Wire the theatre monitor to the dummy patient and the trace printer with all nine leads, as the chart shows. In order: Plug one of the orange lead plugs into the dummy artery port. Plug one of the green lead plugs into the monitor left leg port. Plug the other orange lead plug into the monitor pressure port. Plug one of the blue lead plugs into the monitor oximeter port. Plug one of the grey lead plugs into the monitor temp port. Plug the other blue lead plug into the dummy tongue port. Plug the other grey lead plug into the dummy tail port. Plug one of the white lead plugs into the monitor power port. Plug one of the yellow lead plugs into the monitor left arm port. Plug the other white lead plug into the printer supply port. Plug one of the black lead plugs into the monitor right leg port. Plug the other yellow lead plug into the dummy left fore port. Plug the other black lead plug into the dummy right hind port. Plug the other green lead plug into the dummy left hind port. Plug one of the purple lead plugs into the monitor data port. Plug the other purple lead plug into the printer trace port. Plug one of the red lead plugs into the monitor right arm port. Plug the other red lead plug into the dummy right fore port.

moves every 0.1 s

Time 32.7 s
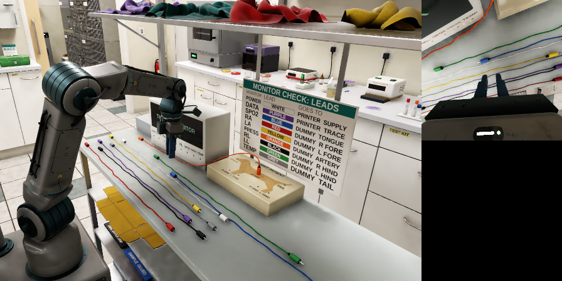C524 R466622489495600497545500411019e422545418

R487505512504481494500
R487505512504481494500
R488505513504481494500
R489505514505481495500
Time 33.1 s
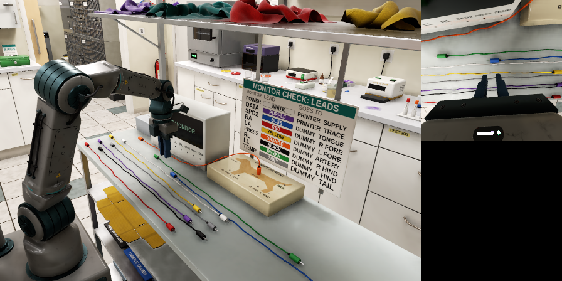C524 R461624493503600502565500424019e419544417

R489505513505481495500
R490505513506480496500
R490505514506480496500e509504489
R490505514506481496500e512506489
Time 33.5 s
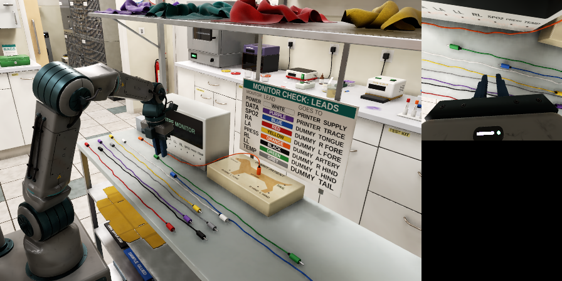C524 R457626499507599511583500444019e420545414

R491505514506481497500e514506490
R491504515507481497500e515507490
R492505515507481498500
R491505515507481498500
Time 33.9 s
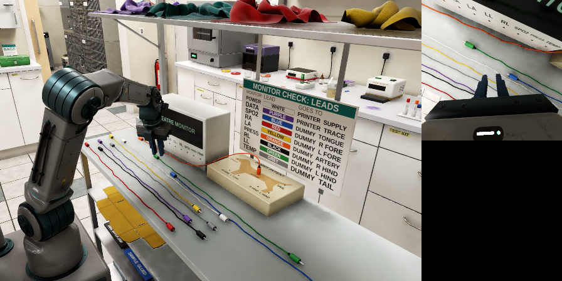C524 R453628505507597523596500471019e426547410

R492505515507481498500
R493505515507481499500
R494505516508480500500
R494504516508480500500
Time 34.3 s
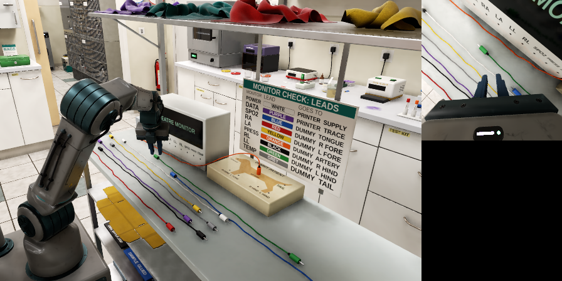C524 R450630512500594534600500498019e435553407

R494504515507481500500
R494504516507481501500
R496505517507481502500
R497505517508481502500
